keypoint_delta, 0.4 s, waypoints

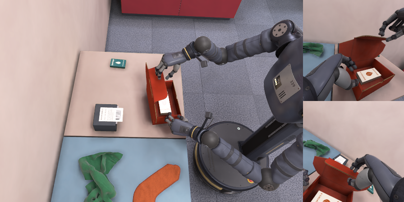R 106 884 645, -33 92 -23, -92 -36 -13, 25, tips 16 26 124, 24 67 125, 6 65 125, -10 40 66, -21 39 60. L 168 1018 510, -15 62 77, 98 18 6, 30, tips 11 -22 125, 23 -67 125, 6 -67 125, -10 -40 66, -21 -39 60. Base. Camera 1134, 5 86 50, 100 -6 0

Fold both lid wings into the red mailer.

R445492658546474424533485432t500500500i500501500m500502500r500500499l500500500 L458449418465465524477482501t504496500i501499500m500500500r500500500l500500500 B500500500
